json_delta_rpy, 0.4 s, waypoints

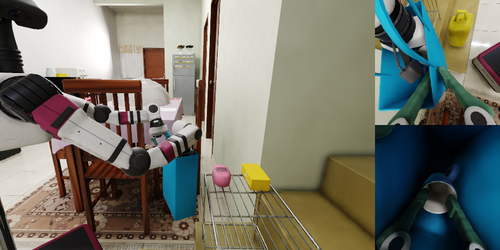R 504 -271 257, 2 3 -100, 92 -39 1, 39. L 489 -172 338, -12 -58 -80, -95 31 -8, 2. Camera 51 -762 663, 68 69 -26, 71 -70 1

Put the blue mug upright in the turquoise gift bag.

{"right": {"position": {"x": -0.5, "y": -3.2, "z": -31.7}, "rotation": {"roll": -2.0, "pitch": 0.9, "yaw": -1.0}, "grip": 0.55}, "left": {"position": {"x": -0.4, "y": 0.1, "z": 0.8}, "rotation": {"roll": -0.3, "pitch": -0.1, "yaw": -0.2}, "grip": 0.00}}
